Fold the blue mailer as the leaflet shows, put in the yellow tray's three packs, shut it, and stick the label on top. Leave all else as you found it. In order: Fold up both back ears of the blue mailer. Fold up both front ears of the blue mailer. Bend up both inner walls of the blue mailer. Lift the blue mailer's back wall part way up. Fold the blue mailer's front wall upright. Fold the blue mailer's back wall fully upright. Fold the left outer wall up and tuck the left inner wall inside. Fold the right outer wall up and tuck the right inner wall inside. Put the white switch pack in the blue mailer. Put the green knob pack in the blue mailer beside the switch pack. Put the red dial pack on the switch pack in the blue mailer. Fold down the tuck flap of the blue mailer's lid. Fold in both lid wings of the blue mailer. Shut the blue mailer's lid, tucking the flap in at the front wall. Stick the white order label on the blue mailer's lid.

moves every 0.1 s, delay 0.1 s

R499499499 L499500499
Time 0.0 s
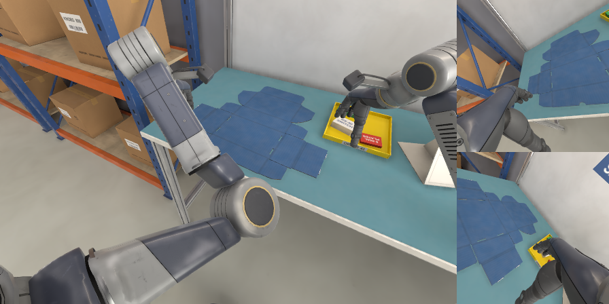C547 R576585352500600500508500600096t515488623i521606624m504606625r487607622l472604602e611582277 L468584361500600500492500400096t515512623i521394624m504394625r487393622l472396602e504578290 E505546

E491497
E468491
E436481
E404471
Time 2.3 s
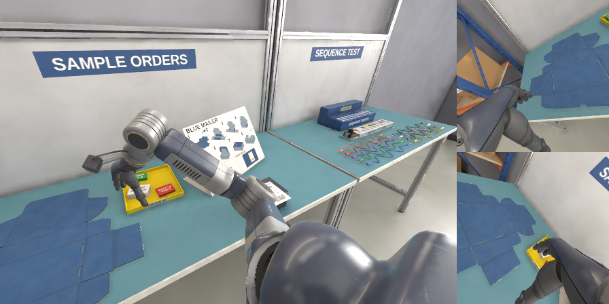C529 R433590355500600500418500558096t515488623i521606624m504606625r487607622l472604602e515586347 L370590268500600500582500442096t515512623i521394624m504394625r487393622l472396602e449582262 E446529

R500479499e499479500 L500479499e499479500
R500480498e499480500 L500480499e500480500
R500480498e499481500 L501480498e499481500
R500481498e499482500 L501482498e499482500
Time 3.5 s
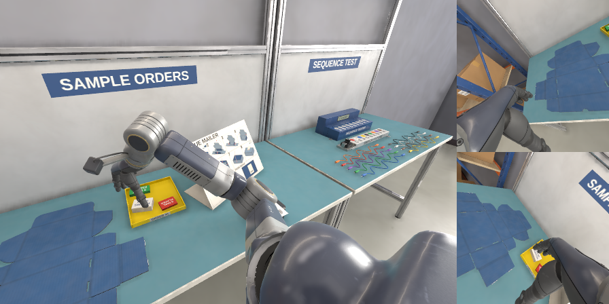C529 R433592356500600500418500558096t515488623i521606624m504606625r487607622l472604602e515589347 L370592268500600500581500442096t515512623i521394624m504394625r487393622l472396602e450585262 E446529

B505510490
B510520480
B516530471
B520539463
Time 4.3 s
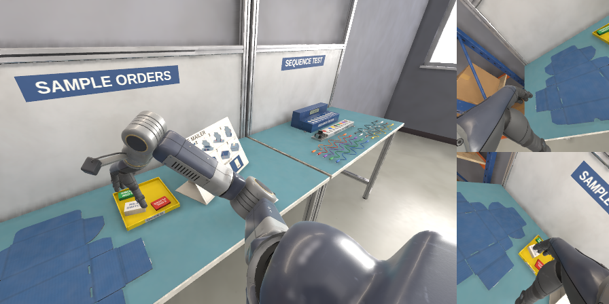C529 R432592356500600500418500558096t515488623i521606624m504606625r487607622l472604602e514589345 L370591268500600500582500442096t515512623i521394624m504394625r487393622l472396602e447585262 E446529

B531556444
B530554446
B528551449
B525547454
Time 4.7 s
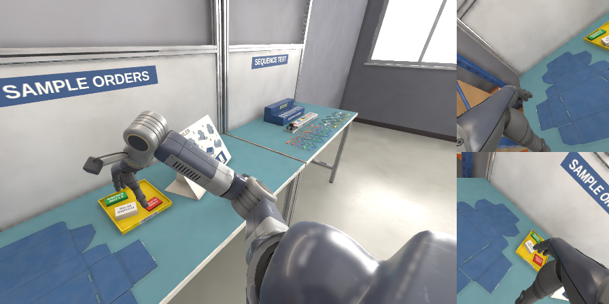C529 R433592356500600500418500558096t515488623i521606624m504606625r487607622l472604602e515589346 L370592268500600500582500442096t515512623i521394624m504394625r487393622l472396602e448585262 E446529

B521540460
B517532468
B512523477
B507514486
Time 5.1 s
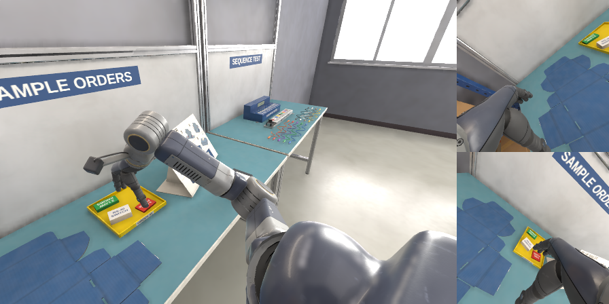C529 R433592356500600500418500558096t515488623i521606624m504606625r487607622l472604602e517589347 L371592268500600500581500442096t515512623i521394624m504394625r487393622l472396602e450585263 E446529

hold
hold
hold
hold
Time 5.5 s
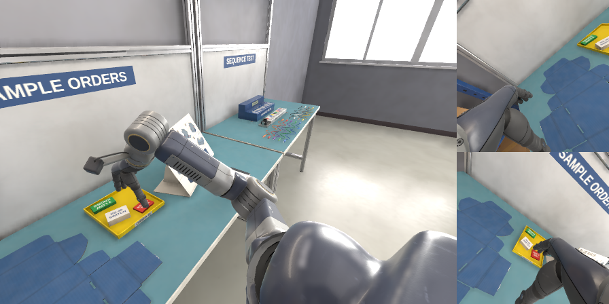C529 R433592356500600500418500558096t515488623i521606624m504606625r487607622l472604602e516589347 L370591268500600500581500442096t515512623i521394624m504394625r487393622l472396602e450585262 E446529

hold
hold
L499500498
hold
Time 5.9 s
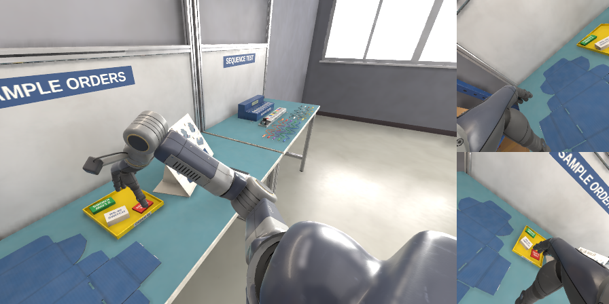C529 R433592356500600500418500558096t515488623i521606624m504606625r487607622l472604602e516589347 L370592268500600500582500442096t515512623i521394624m504394625r487393622l472396602e450585262 E446529

hold
E504502
L500500498 E522509
E551522
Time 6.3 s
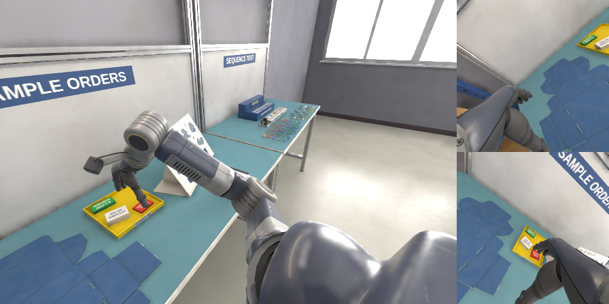C529 R434592356500600500419500559096t515488623i521606624m504606625r487607622l472604602e517589347 L371591269500600500581500441096t515512623i521394624m504394625r487393622l472396602e450585262 E446529

E584536
E612548
E629555
E632556
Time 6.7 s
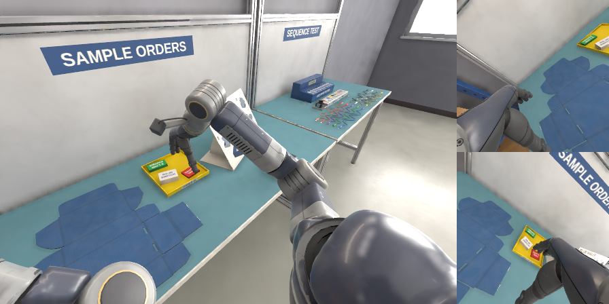C538 R486588372500600500446500584096t515488623i521606624m504606625r487607622l472604602e560585333 L395588314500600500554500416096t515512623i521394624m504394625r487393622l472396602e467581279 E468538

E620551
E595540
E560525
hold
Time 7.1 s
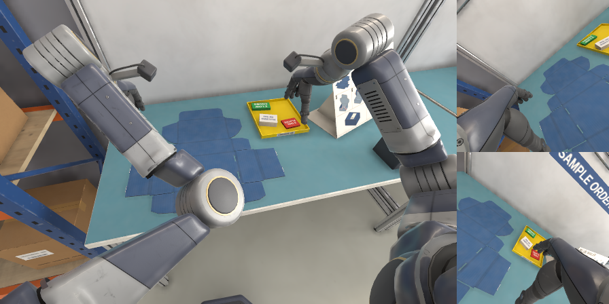C551 R557583363500600500493500600096t515488623i521606624m504606625r487607622l472604602e603580293 L450583356500600500507500400096t515512623i521394624m504394625r487393622l472396602e496577290 E496550

hold
hold
hold
hold
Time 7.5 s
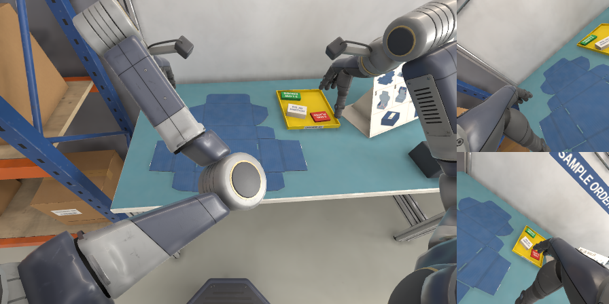C552 R566583359500600500500500600096t515488623i521606624m504606625r487607622l472604602e607580287 L458582359500600500500500400096t515512623i521394624m504394625r487393622l472396602e500576291 E500552

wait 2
Li499500500m500504500
Li498500500m500524497r500516501l500505502
Li496500500m501550480r500544493l502529507
Li495500500m502554456r502562465l506558491
Lm502534457r503547448l507558463
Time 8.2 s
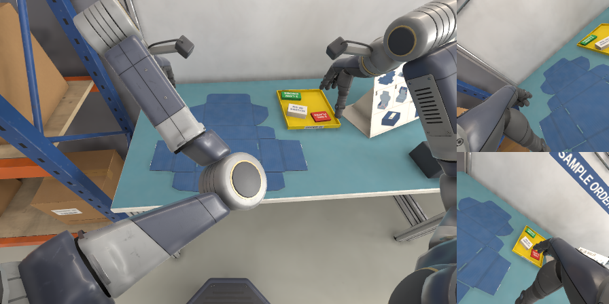C552 R566583359500600500500500600096t515488623i521606624m504606625r487607622l472604602e607580287 L458582359500600500500500400083t515512623i518395624m505434614r487426619l473415608e500576291 E500552

Lm501512474r502519457l505532455
Lr501503481l501507467
Lm500501495l500500490
Lr500500498l501500498
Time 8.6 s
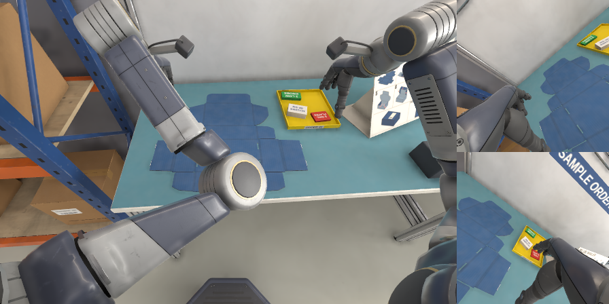C552 R566583359500600500500500600096t515488623i521606624m504606625r487607622l472604602e607580287 L458582359500600500500500400071t515512623i515396624m506456578r490460570l479461563e500576291 E500552

Ri499500500m500496500 Lr500500498l501500498
Ri497500500m500476497r500484501l500495502 Lr500500498l500499497
Ri496500500m501450480r500456492l502471507 Lr500500498
Ri495500500m502445456r502438465l506442491 Lr500500498
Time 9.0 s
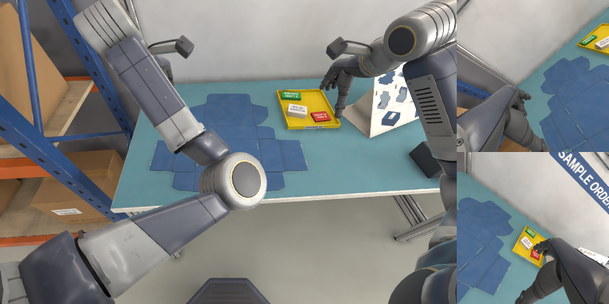C552 R566583359500600500500500600095t515488623i519606624m504590624r487596623l472600604e607580287 L458582359500600500500500400071t515512623i515396624m506456575r490460568l479461560e500576291 E500552

Rm502466457r503453448l507442463
Rm501488474r502479458l505468455
Rl501493470
Rm500499495l500501487
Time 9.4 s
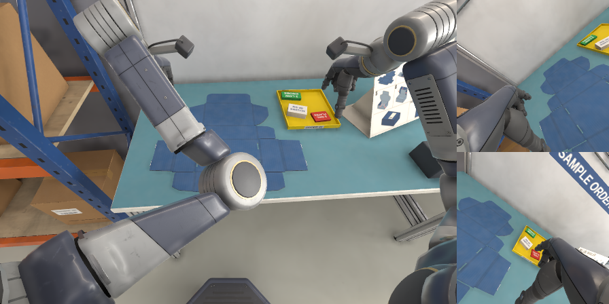C552 R566583359500600500500500600072t515488623i515605624m506544579r490539571l479538568e607580287 L458582359500600500500500400071t515512623i515396624m506456575r490460566l479461560e500576291 E500552

Rr500500498
Rr500500498l500501497
Rl500500499 L498498500
Rr500500498 L497495502502500500500
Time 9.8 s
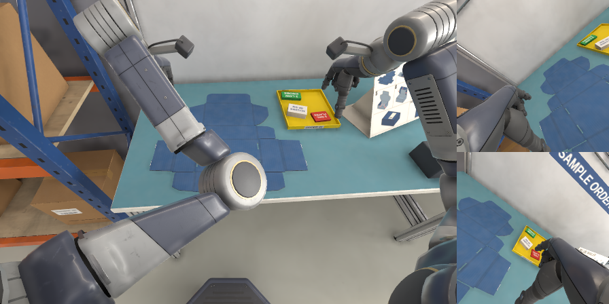C552 R566583359500600500500500600072t515488623i515605624m506544575r490539568l478539560e607580287 L458582359500600500500500400071t515512623i515396624m506456575r490460566l479461560e499576291 E500552

L495490506505499500500e493503506
Rr500501499 L492484511508498501500e488506510
Rr500501499 L490479515510499501500e485508512
L489474518511499501500e481507515
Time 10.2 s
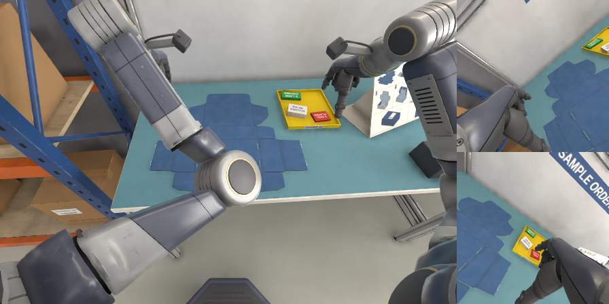C552 R566583359500600500500500600072t515488623i515605624m506544575r490540567l478539560e607580287 L456577364499600509502509400071t515512623i515396624m506456575r490460566l479461560e495578295 E500552

L489471519513499502500e477508516
L489468520514500502500e473510517
L491467520515501503500e469510517
L493468520514502503500e465512517
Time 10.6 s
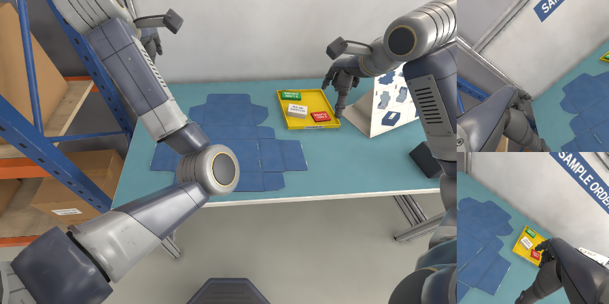C552 R566583359500600500500500600072t515488623i515605624m506544575r490540566l478539560e607580287 L451563374495596528501528404071t515512623i515396624m506456575r490460566l479461560e484582302 E500552

L496472519513503503500e460513516
L499478518512505503500e458513513
L502486516509506503500e455513510
L504495515506507503500e452513508
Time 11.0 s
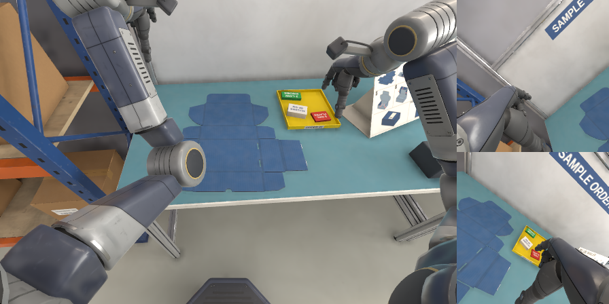C552 R566583359500600500500500600072t515488623i515605624m506544575r490540566l478539560e607580286 L451552383492589545494545411071t515512623i515396624m506456575r490460566l479461560e465587308 E500552

L506507514502508502500e451513504
L506518512499508500500e451512500
L504529510496508499500e451512495
L502539507492507497500e452512492
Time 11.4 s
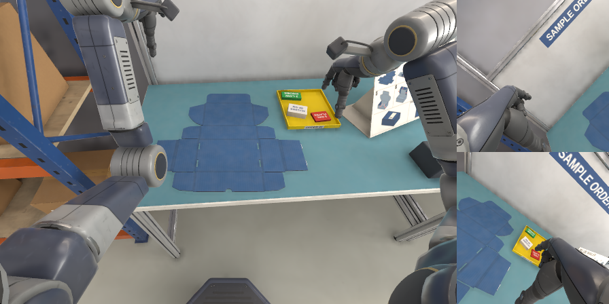C552 R566583359500600500500500600072t515488623i515605624m506544575r490540566l478539560e607580286 L454557390495588547483545413071t515512623i515396624m506456575r490460566l479461560e443592308 E500552

L499547503490506495500e454511489
L496553498487505494500e457510485
R499499499 L493555494485503493500e461508483
L491556490485501491500e464508482
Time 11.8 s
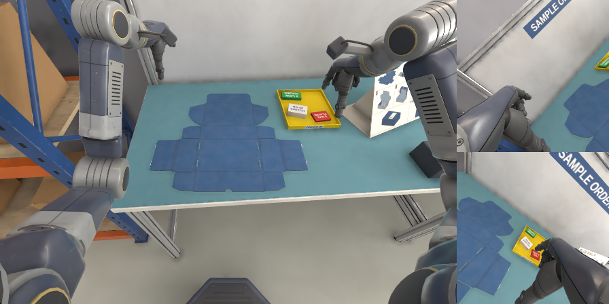C552 R566583359500600500500500600072t515488623i515605624m506544575r490540566l478539560e607580286 L454579390504595530478531407071t515512623i515396624m506456575r490460566l479461560e424597302 E500552

L489555487484500490500e468508481
L489551485485499490500e472505482
L489546483486498490500e476505482
L490540483486497491500e480503484
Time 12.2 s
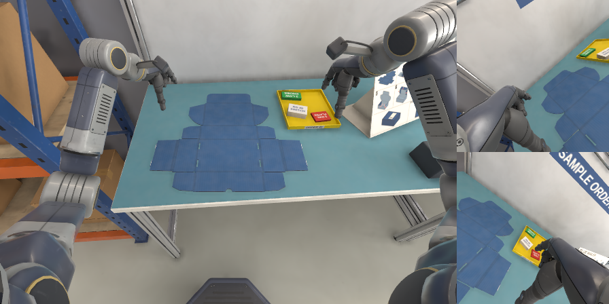C552 R566583359500600500500500600072t515488623i515605624m506544575r490540566l478539560e607580286 L450604384518598508482511402071t515512623i515396624m506456575r490460566l479461560e411600293 E500552

L491534484488497492500e484502486
L493528485490497493500e488503488
L495521487492497494500e491502491
L496514491494498496500e494501494
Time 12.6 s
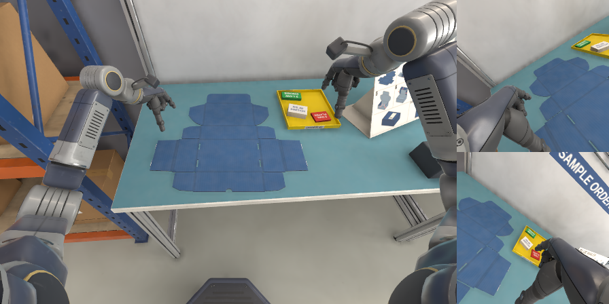C552 R566583359500600500500500600072t515488623i515605624m506544575r490540566l478539560e607580287 L447618377530595492487495401071t515512623i515396624m506456575r490460566l479461560e405601287 E500552

L497508495497499498500e497500497
L499503497499499499500
hold
hold
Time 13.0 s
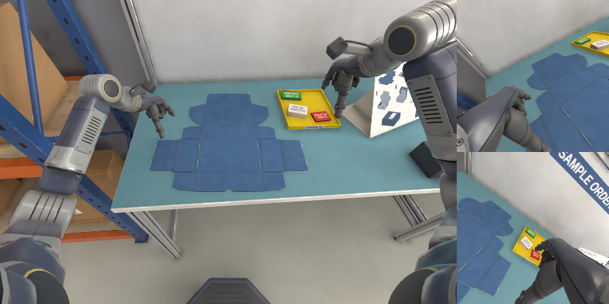C552 R566583359500600500500500600072t515488623i515605624m506544575r490540566l478539560e607580287 L446621375533594488489492401071t515512623i515396624m506456575r490460566l479461560e404602286 E500552

hold
hold
hold
L500498498
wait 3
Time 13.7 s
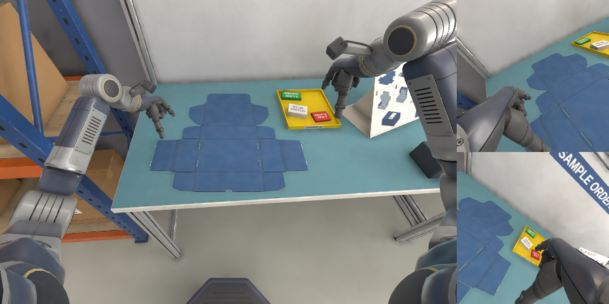C552 R566583359500600500500500600072t515488623i515605624m506544575r490540566l478539560e607580287 L446621375533594489489492401071t515512623i515396624m506456575r490460566l479461560e404602286 E500552

hold
R498506501500500501500t500504501i500497501 L500504499t500498501i500503501
R495514505499499503500 L499510500t500489503i500511503m500500498r500500498l500500499
R491525510498498507500 L499518503t500497501i500503501m500500499r500500499l501500500
R487535513498497509500 L499525505i500498499m500500501l500500501
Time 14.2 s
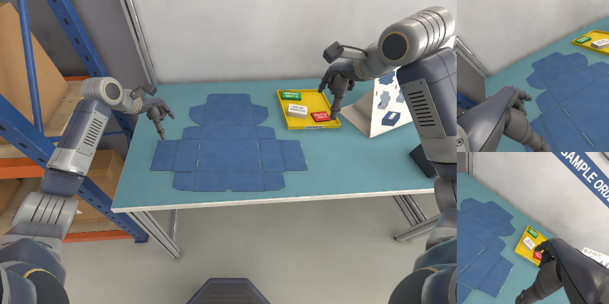C552 R564589362494600498498502600067t515492624i515603625m506544575r490540566l478539560e606584287 L446625376533594489489492401061t515506625i515403627m506456573r490460565l479461559e405603285 E500552

R485542516497497510500 L498529506m500500501r500500501l500500501
R485543517497497511500e487523498 L498527506
R485544517497497511500e487522497 L498520504i500496499
R485544516498497511500e485521499 L499512502
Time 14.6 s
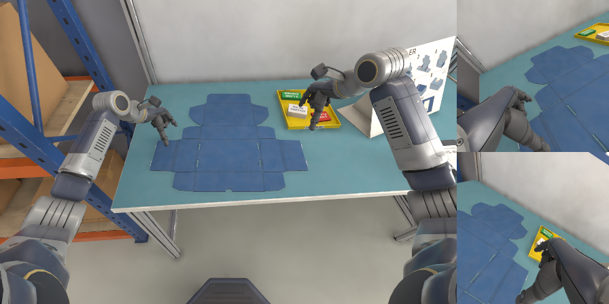C552 R557609369479597492493506600066t515492624i515603625m506544575r490540566l478539560e600595285 L445637378533594488489492401065t515509624i515402626m506456574r490460566l479461560e408606284 E500552

R487545516498497509500e485519499 L500505500
R490545515499497508500e485516501 L500501499
R495543514499499505500e486513500
R499540512500500502500e488510501
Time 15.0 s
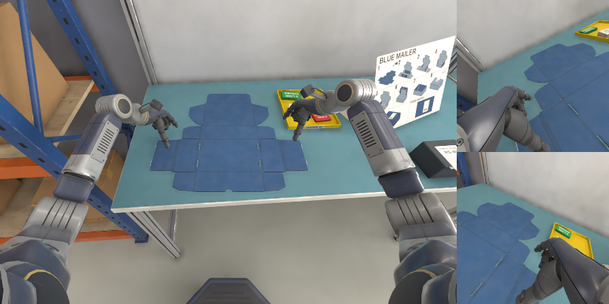C552 R552629376468594488488509599066t515492624i515603625m506544575r490540566l478539560e593603285 L445639379533594489489492401067t515509624i515398625m506456574r490460566l479461560e408607284 E500552

R501530508
R501519504
R501508501
hold
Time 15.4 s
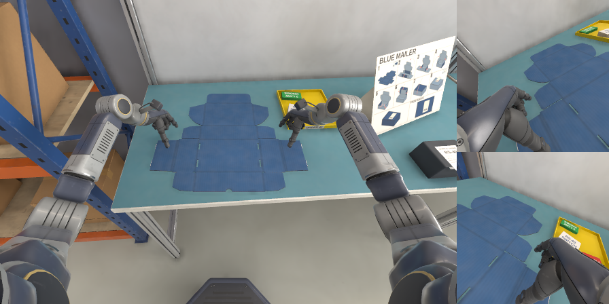C552 R552639379467594488488508599066t515492624i515603625m506544575r490540566l478539560e591605285 L445639379533594489489492401067t515509624i515398625m506456574r490460566l479461560e408607284 E500552

R500499499
hold
R500500499
R499503499 L501503499
R499507498 L501507498
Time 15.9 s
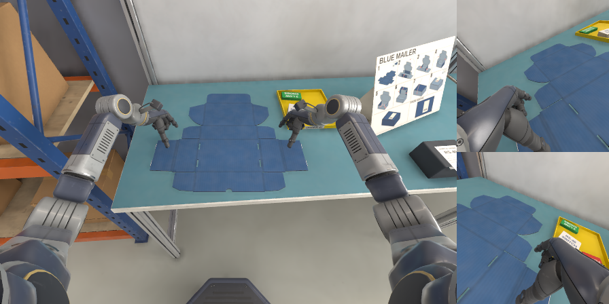C552 R552639379467594489488508599066t515492624i515603625m506544575r490540566l478539560e591605285 L445639379533594489489492401067t515509624i515398625m506456574r490460566l479461560e408607284 E500552

R499512498500500501500 L502512498
R499515498 L502515498
R498514498 L502514498500501500500
R499511499 L502511499
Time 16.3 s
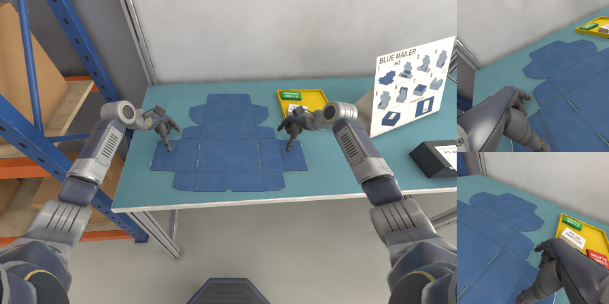C552 R551646379466593488488508599066t515492624i515603625m506544575r490540566l478539560e589608283 L446646378533594488488492401067t515509624i515398625m506456574r490460566l479461560e410609283 E500552

R499507499 L501507499
R499504499 L501503499
L500501499
hold
